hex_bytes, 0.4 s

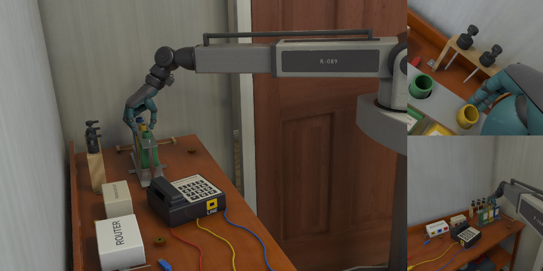R -231 518 1413, 3 100 -4, -97 1 -25, 39, tips 15 19 122, 23 72 123, 7 72 123, -8 29 64, -17 31 57. Base. Camera 666, -2 37 93, 100 7 0

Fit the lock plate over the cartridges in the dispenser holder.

7FD7FC81A800800800BD4800800800800800800800800800800800800800800800800800800
